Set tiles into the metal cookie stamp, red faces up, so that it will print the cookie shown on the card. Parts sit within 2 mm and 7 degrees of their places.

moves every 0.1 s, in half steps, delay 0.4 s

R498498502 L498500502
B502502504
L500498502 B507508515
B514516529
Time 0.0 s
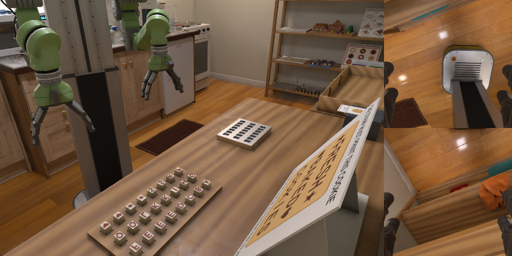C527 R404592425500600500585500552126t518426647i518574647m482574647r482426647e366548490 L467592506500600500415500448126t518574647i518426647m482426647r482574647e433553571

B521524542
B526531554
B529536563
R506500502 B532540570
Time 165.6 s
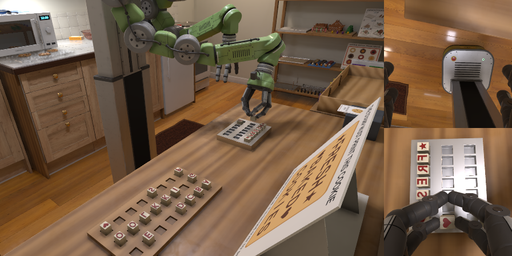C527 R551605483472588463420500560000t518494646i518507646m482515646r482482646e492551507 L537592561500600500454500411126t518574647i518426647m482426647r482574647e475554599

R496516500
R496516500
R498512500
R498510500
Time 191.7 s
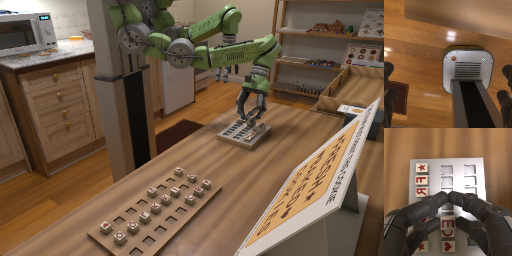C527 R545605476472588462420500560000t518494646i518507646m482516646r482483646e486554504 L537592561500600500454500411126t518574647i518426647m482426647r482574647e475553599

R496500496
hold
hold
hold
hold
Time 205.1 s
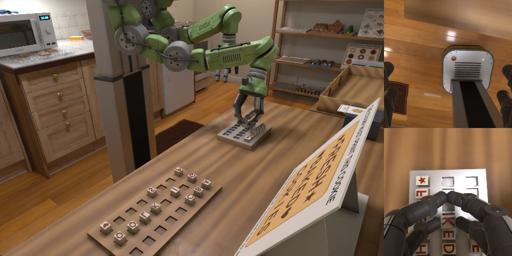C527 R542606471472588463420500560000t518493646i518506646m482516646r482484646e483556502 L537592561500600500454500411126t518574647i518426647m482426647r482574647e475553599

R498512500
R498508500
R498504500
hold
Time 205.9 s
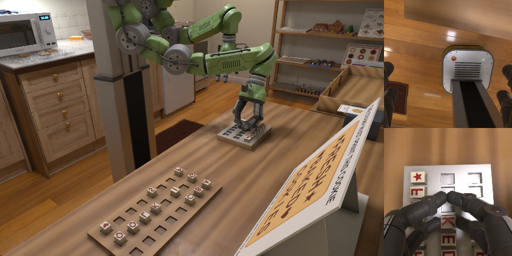C527 R542612471472588463420500560000t518493646i518506646m482516646r482484646e483559502 L537592561500600500454500411126t518574647i518426647m482426647r482574647e475553599

Rt500501500i500498499
Rt500495500i500505500m500499499r500502499
Rt500488501i500513501m500503500r500498500
Rt500487500i500515501m500504500r500496500
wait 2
Ri500502500
Rt500501500
Ri500499499
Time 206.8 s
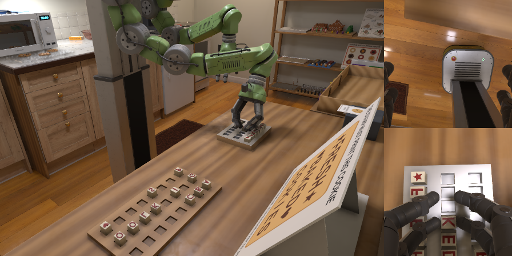C527 R542612471472588463420500560021t518481647i518517647m482519646r482481646e483559502 L537592561500600500454500411126t518574647i518426647m482426647r482574647e475553599

hold
Ri500499500
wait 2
R498490500i500501500r500498500
R498480500r500498501
R494474496r500499500
R490472486
R482476470r500501500
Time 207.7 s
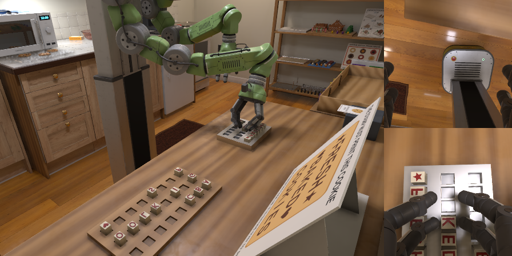C527 R542612471472588463420500560024t518480646i518520647m482520647r482480646e483559502 L537592561500600500454500411126t518574647i518426647m482426647r482574647e475553599

R474482452
R464492432
R456498416
R454498410
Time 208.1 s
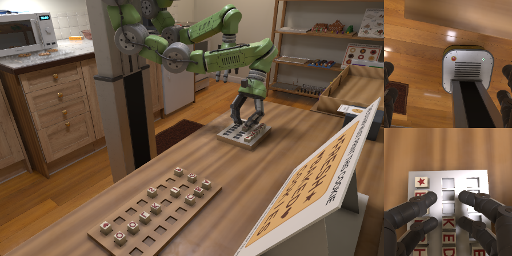C527 R541607469472588463420500560025t518480646i518521647m482520647r482479647e482557502 L537592561500600500454500411126t518574647i518426647m482426647r482574647e475553599

R454498412
R454498414
R454498414
R454500414
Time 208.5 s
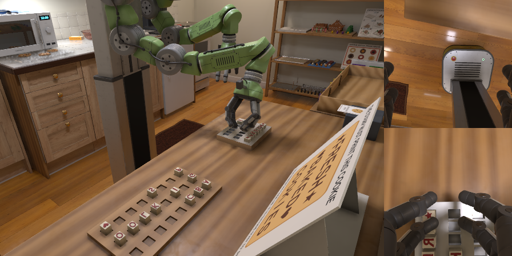C527 R534605455472589463420500560025t518480646i518521647m482520647r482479647e477558497 L537592561500600500454500411126t518574647i518426647m482426647r482574647e475553599

R454500412
R454498414
R454498414
R456498414
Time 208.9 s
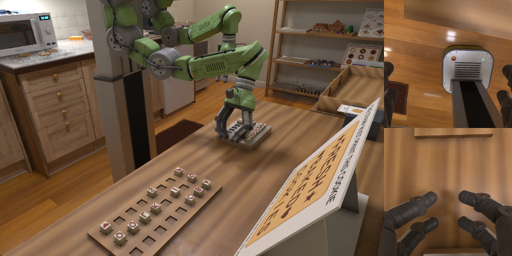C527 R524605436472589463420500560025t518480646i518521647m482520647r482479647e472560491 L537592561500600500454500411126t518574647i518426647m482426647r482574647e475553599

R456500416
R460504422
R464512434
R472516452
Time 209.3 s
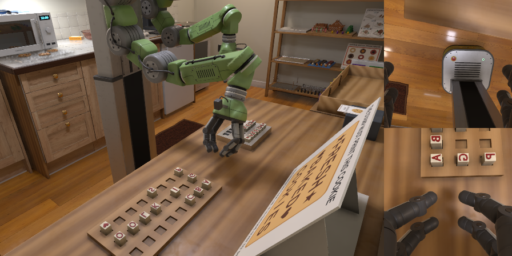C527 R514605417472589463420500560025t518480646i518521647m482520647r482480647e469561483 L537592561500600500454500411126t518574647i518426647m482426647r482574647e475553599

R482514470
R492508486
hold
hold
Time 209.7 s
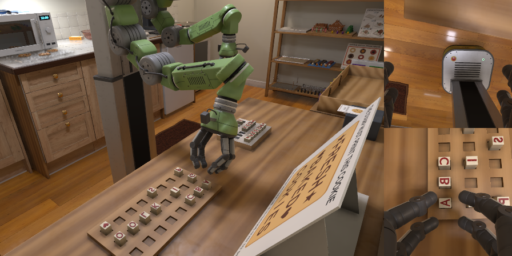C527 R505606400472589463420499560025t518480646i518521647m482520647r482480647e468560476 L537592561500600500454500411126t518574647i518426647m482426647r482574647e475553599

hold
hold
hold
hold
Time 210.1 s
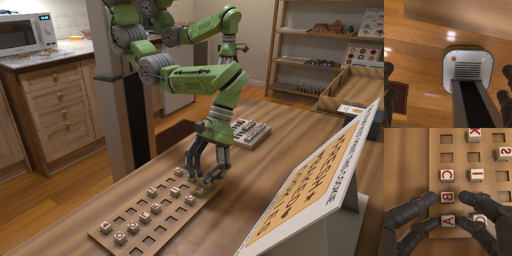C527 R503609395472588463420500560025t518480646i518521647m482520647r482480647e467561474 L537592561500600500454500411126t518574647i518426647m482426647r482574647e475553599

hold
R500498504
hold
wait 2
R498506500
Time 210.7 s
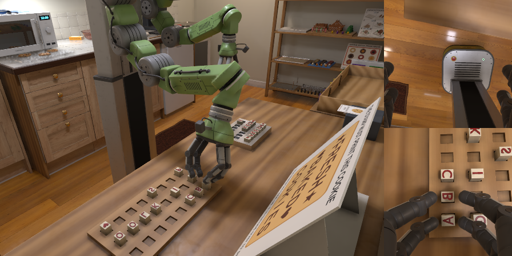C527 R503609395472588463420500560025t518480646i518521647m482520647r482480647e467561474 L537592561500600500454500411126t518574647i518426647m482426647r482574647e475553599

R498514500
R498518500
R498518502t500502500i500497500m500497500r500503500
R498512502t500504500i500495500m500495500r500506500
R500506502i500495500
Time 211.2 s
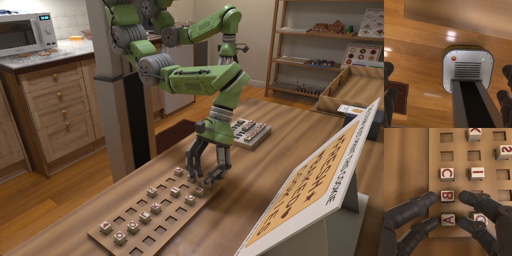C527 R503610395472588463420500560025t518480646i518521647m482520647r482480647e467561474 L537592561500600500454500411126t518574647i518426647m482426647r482574647e475553599

R500502502t500504500i500495500m500495500r500506500
Rt500504501i500495500m500500499r500501500
Rt500504501i500495500m500500499
R498500502t500505500i500495500r500500499
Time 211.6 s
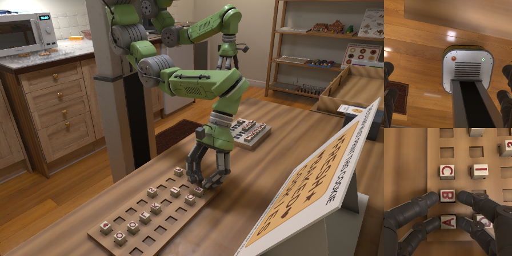C527 R503613395472588463420500560019t518483646i518518647m482517647r482483647e467562474 L537592561500600500454500411126t518574647i518426647m482426647r482574647e475553599

Rt500506500i500495500
Rt500506500i500495500m500501501
Rt500505500i500494500
Rt500501499i500498499m500499500r500503499
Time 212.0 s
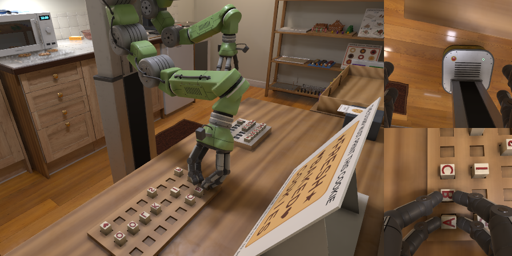C527 R504614395472588463420500560009t518487647i518512647m482518646r482483647e467562474 L537592561500600500454500411126t518574647i518426647m482426647r482574647e475553599

Rt500505497i500492496m500491497r500510497
Rt500510495i500486493m500484494r500516494
R498494502t500512495i500483492m500481493r500518493
R498488502t500505498i500493497m500491497r500508497
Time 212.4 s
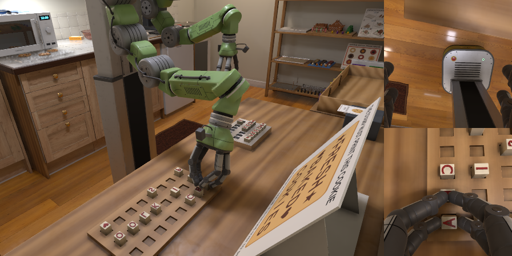C527 R503614395472588463420500560000t518493647i518507647m482519647r482483647e467562474 L537592561500600500454500411126t518574647i518426647m482426647r482574647e475553599

R498482502t500503499i500496499m500494499r500505499
R498478502t500502499
R500474502i500496498m500494498
R500476502i500496498
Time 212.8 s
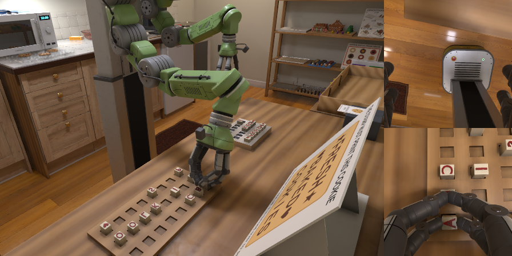C527 R503613395472588463420500560000t518495646i518506646m482517646r482486646e467562474 L537592561500600500454500411126t518574647i518426647m482426647r482574647e475553599

R500484500
hold
R498498502
Rt500502499
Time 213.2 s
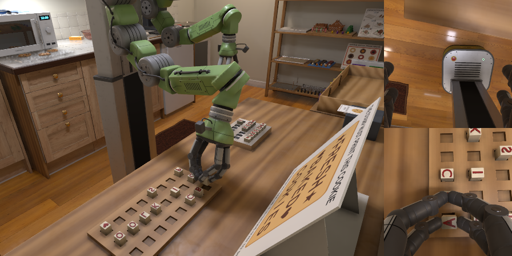C527 R503609395472588463420500560000t518494646i518506646m482517647r482485647e467561474 L537592561500600500454500411126t518574647i518426647m482426647r482574647e475553599

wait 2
R500492504
R504484510
R510480526
R520480546
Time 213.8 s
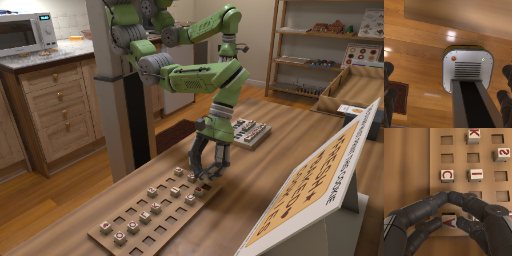C527 R503607395472588463420500560000t518494646i518506646m482517647r482485647e467560474 L537592561500600500454500411126t518574647i518426647m482426647r482574647e475553599

R530486568
R540490586i500497498
R544496596
R546498598
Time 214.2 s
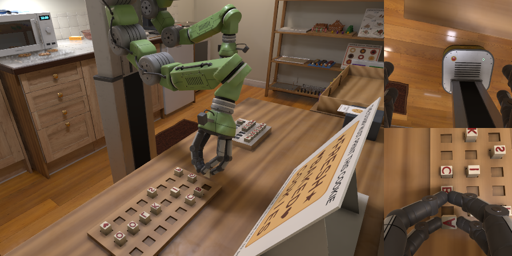C527 R505604399472588462420500560000t518494646i518506646m482517647r482485647e468560475 L537592560500600500454500411126t518574647i518426647m482426647r482574647e475553599

R546500598
R546500598
R546500598
R546498598
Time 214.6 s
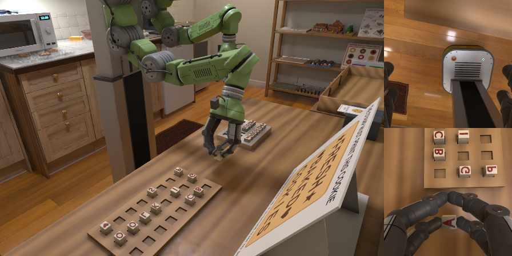C527 R514603417472588462420501560000t518494646i518507646m482517647r482485647e469561483 L537592561500600500454500411126t518574647i518426647m482426647r482574647e475553599

R546500598
R546500598
R542502590
R536506580i500496499
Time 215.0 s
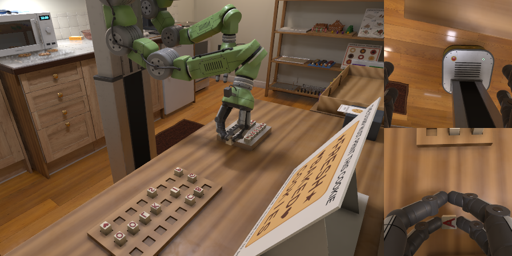C527 R525603438472588462420500560000t518494646i518507646m482517647r482485647e472560491 L537592561500600500454500411126t518574647i518426647m482426647r482574647e475553599

R528510562
R518512544
R508506524
hold
